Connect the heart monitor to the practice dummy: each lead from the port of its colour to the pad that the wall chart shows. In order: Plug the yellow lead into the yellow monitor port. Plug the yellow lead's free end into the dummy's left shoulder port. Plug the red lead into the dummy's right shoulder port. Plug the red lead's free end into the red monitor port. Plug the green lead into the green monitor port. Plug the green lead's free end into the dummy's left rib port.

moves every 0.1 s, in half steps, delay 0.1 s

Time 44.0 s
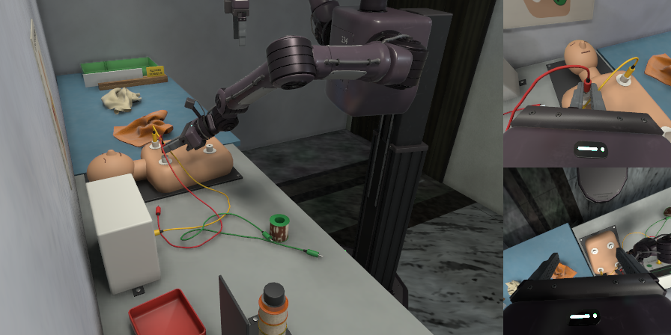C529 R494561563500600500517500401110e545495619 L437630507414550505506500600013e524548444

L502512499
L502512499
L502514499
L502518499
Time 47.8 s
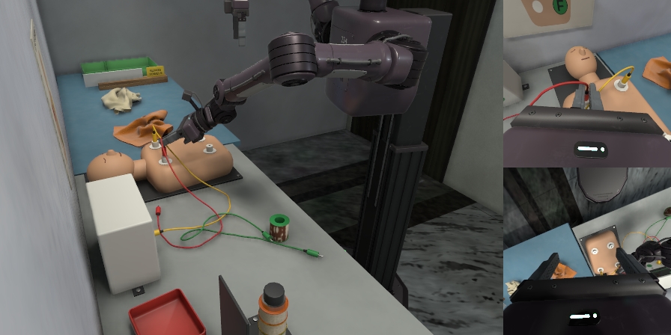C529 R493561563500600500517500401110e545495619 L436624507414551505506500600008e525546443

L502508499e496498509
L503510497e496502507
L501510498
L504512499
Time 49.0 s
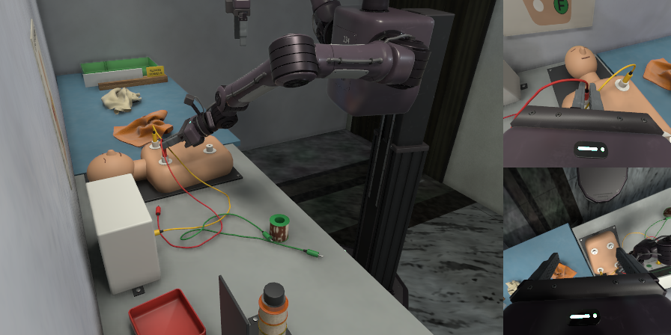C529 R494561563500600500517500401110e544495619 L436626507412547505505499600008e524548445

L501546498
L496502499499500498500
hold
hold
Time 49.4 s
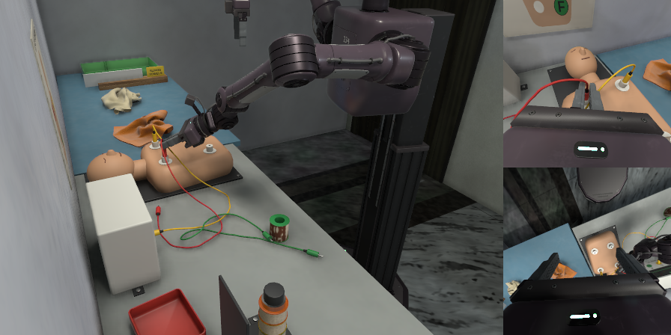C529 R493561563500600500517500401110e544495619 L434626507411546505505499600008e524547445

L506504500
hold
hold
hold
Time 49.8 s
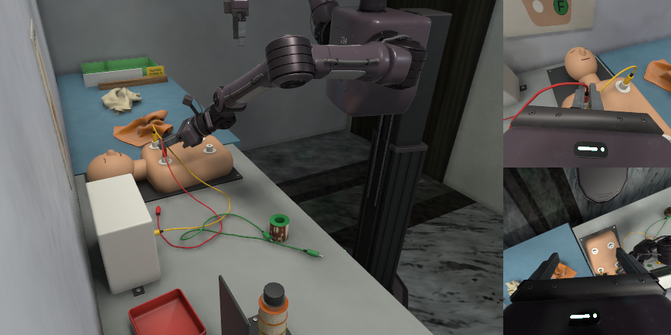C529 R493561563500600500517500401110e545495619 L434626507412547505505500600008e524547445

L506502500500500500519
hold
hold
hold
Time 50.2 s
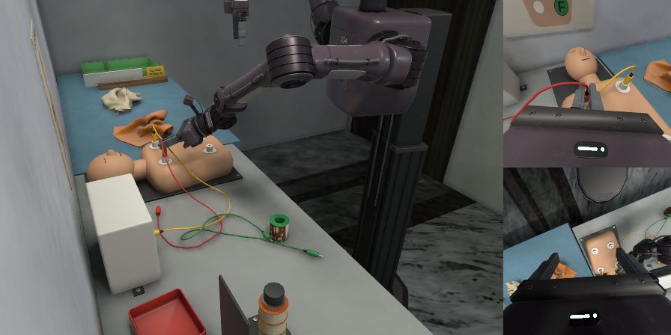C529 R493561563500600500517500401110e545495619 L435626507412547504505499600014e524548445

hold
hold
L512498499
L532496497
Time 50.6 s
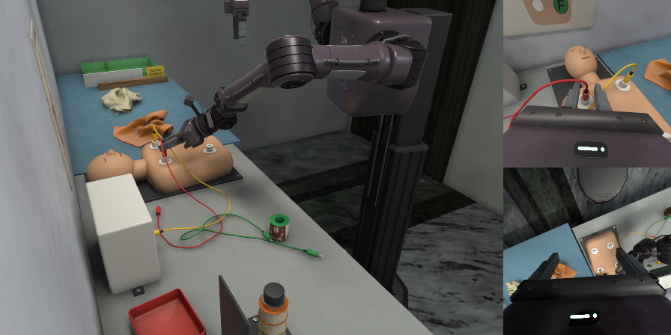C529 R493561563500600500517500401110e545495619 L436627507412547505505500600027e524548444

L559492495502500499500
L579486492506498498500
L582480489515496494500
L564474485530490487500e534502444
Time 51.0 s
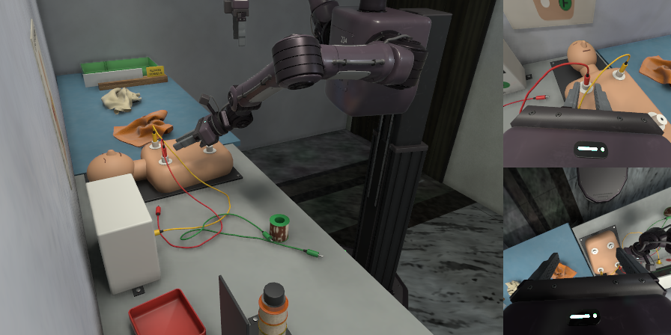C529 R493561563500600500517500401110e545495619 L451624506413549506504494600027e529546435

L542470481541484484500e536504446
L527470478544482481500
L517472474542484479500
L511474472542482479500
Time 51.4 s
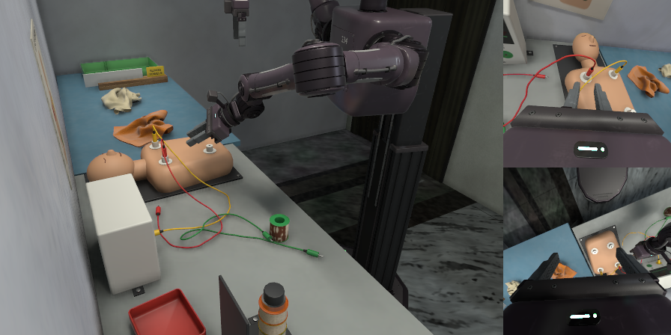C529 R493561563500600500517500401110e545495619 L457618501419558513489464592027e538547423

L504476472541480478500
L500478473539480478500
L498482471537478477535
L495486470537478477500
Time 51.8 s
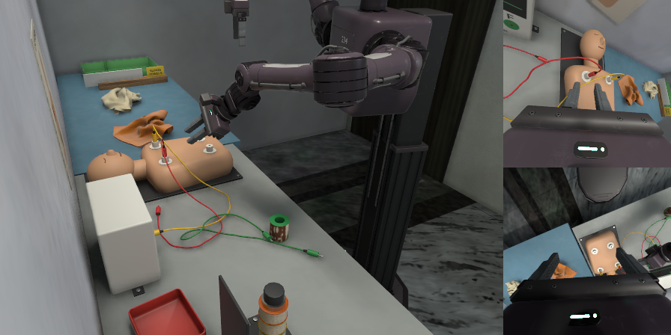C529 R493561563500600500517500401110e545495619 L458613495428566520467442574027e545549417

L494488471536476475500
L494492471536476475500
L492494473534476473500e510502493
L492496471532474474500e500498500
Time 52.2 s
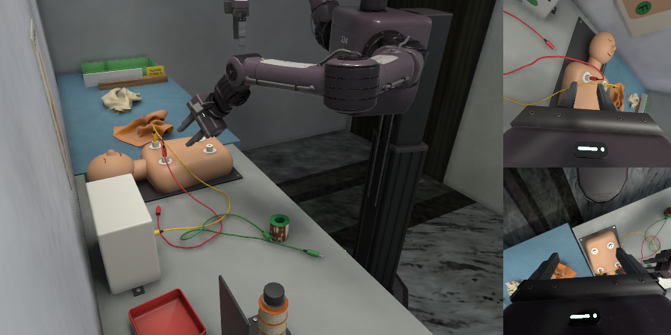C529 R493561563500600500517500401110e544495619 L456612488437573527443434548052e548550414

L490496472531474472500
R502500501 L492502471531474472500
L492506471529472471500
L492508471527470469500
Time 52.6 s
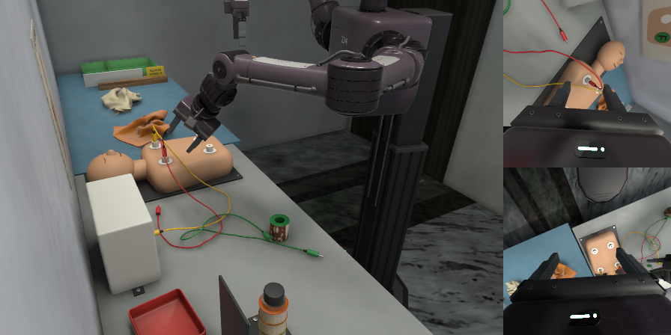C529 R493561563500600500517500401110e545495619 L453612482448579532422441518062e549551413

L490510472527470469500
L492516471525472470500
L492518473525472470500
L492522473522470469500
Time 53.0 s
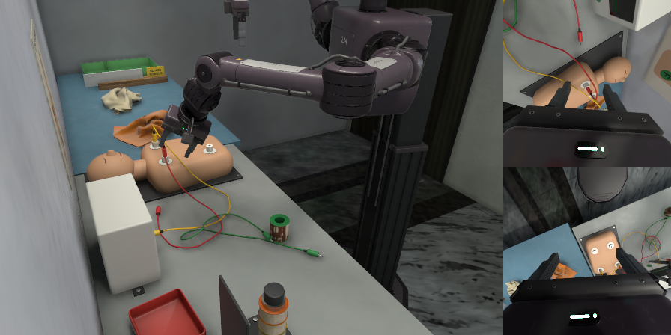C529 R493561563500600500517500401110e545495619 L451616475459583538409461489062e546553415

L492524473520470467500
L493528475518470468500
L495530476515474473500
L498528480512478476500
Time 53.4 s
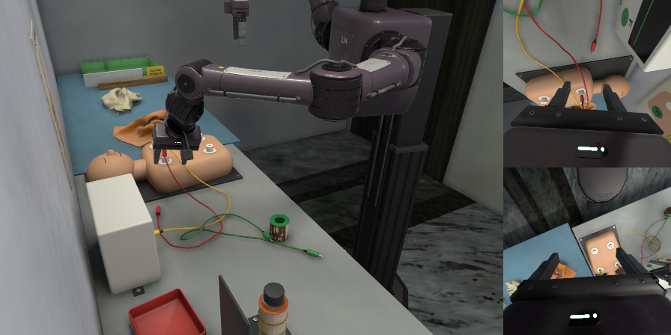C529 R493561563500600500517500401110e545495619 L449622469471586542408486464062e541555419

L499526484511480480500
L500522485508484485500
L499516490504490491500
L501508498501496496500
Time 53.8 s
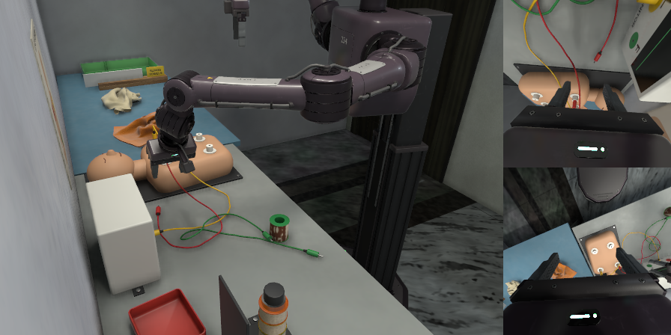C529 R493561563500600500517500401110e545495619 L448627466476586544412500453062e538558422

L502500501
hold
hold
L499518498
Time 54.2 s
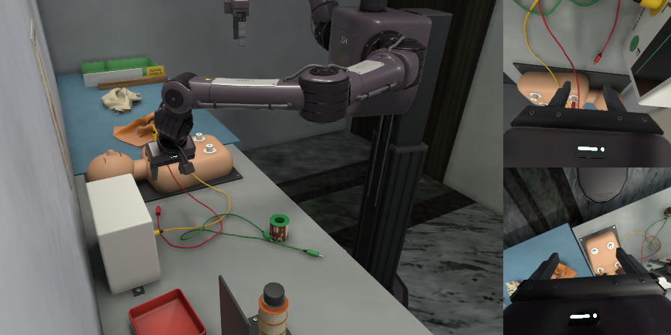C529 R493561563500600500517500401110e545495619 L448627466476586544412500453062e538558423

L494538495500502500500
L491554496e478516523
L487560500500502500500
L489562505498504501500
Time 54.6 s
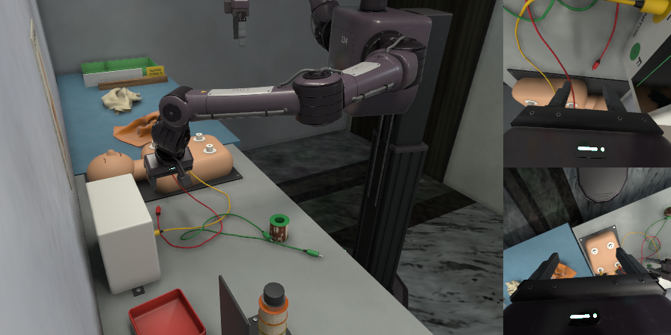C529 R493561563500600500517500401110e544495619 L445638465478587545411501454062e535561426

L490562509
L490562515
L490560517500502500500
L493550519
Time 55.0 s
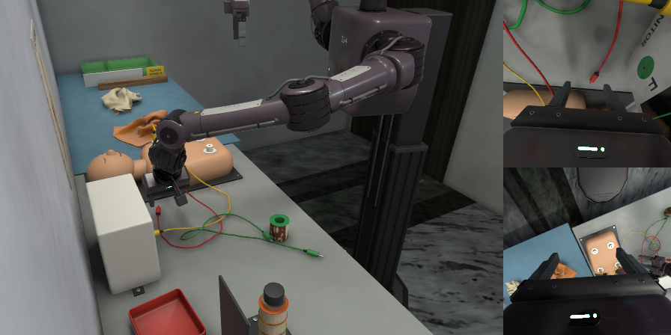C529 R493561563500600500517500401110e545495619 L443653468479587545410501456062e530568434

L493540519
L496530514
L499518511
L502508506
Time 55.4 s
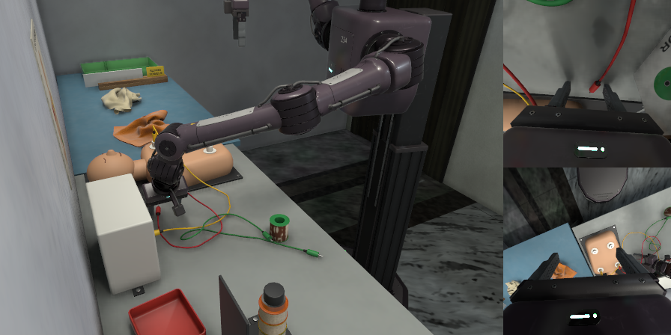C529 R493561563500600500517500401110e545495619 L441660471479587545410501456062e528572440

hold
hold
L504496501501500502460
L504496501501500502460
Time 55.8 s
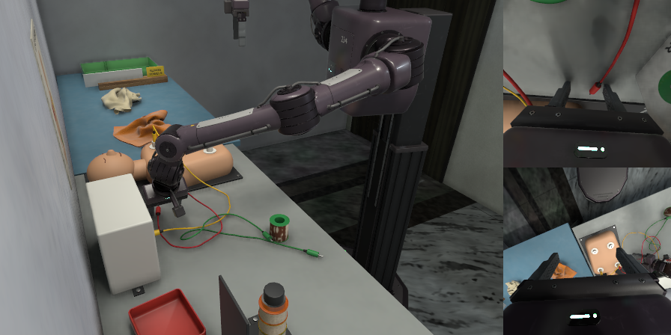C529 R493561563500600500517500401110e545495619 L441660471478587545410500456062e528572440

L504498499500500500460
hold
L502498501500500500460
L505498503500500500460
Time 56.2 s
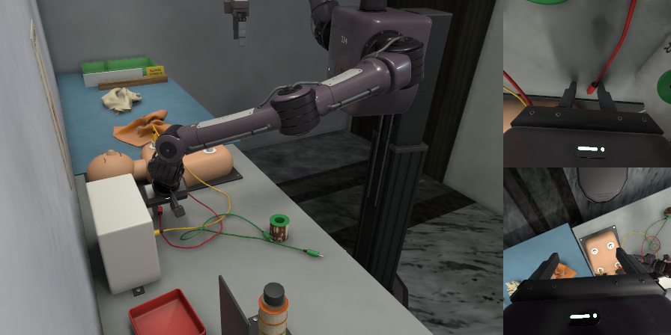C529 R493561563500600500517500401110e545495619 L441660471478587545410500456025e528572440

hold
hold
hold
hold
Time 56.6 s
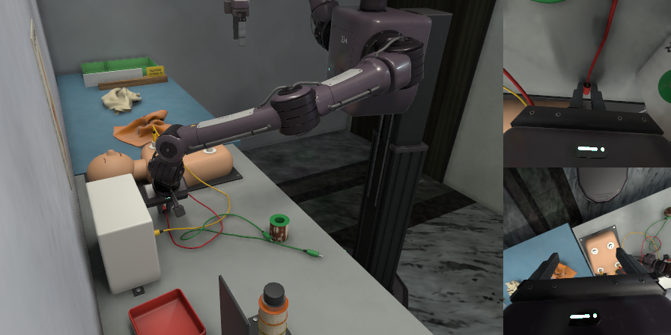C529 R493561563500600500517500401110e545495619 L441660471478587545410500456013e528572440

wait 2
L508480491498498501500
L514460483498496499500
L523444471496482495500
L529438463495466491500
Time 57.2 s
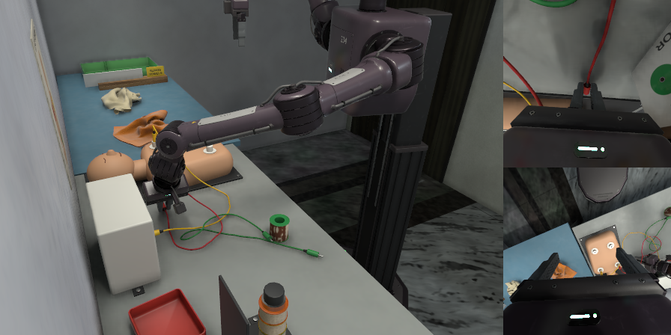C529 R493561563500600500517500401110e545495619 L442655469478587543412500453013e531569433

L533440455493456492500e541474440
L535450456491452492500
L535460455494450493500
L535472455494450493500
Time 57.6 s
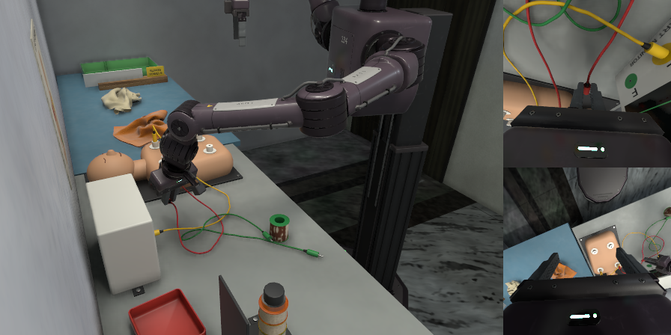C529 R494561563500600500517500401110e545495619 L449643459470591529433502426013e542564419

L535482455494450495500
L534486453495450497500
L537492450496450499500
L536496452497450503500
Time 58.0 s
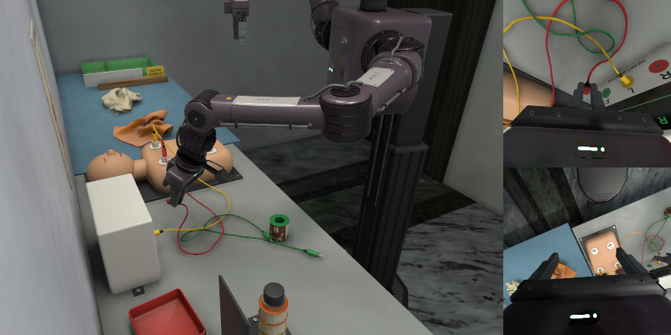C529 R493561563500600500517500401110e544495619 L456639448465593513465500406013e551564412

L538504451497450505500e534502480
L538512451497450505500e530500483
L536518452498450507500
L534526453498450509500
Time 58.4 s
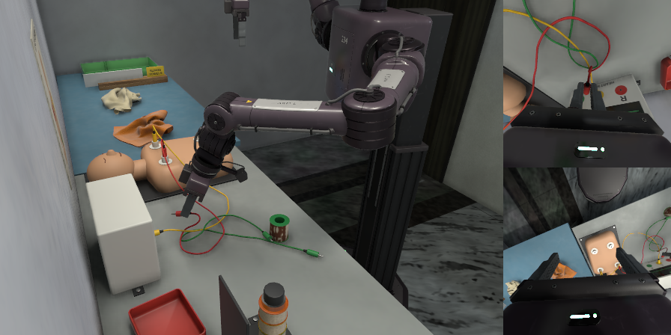C529 R493561563500600500517500401110e544495619 L463640438460592498499497400013e557564408

L523534452499454511500
L505536453500458513500
L481526458499466511500
L461512467500476508500
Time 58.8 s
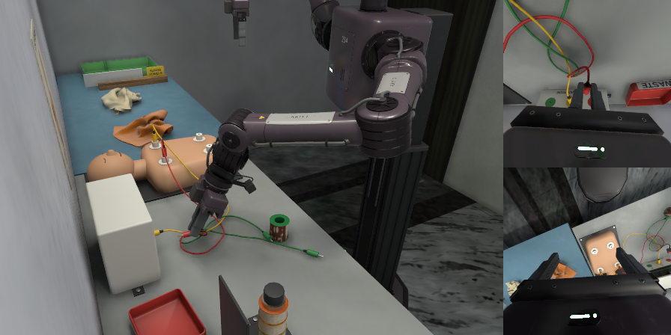C529 R494561563500600500517500401110e544495619 L467648426456588481537499407013e562568407

L460504478499488504500
L469500486
L483496492
hold
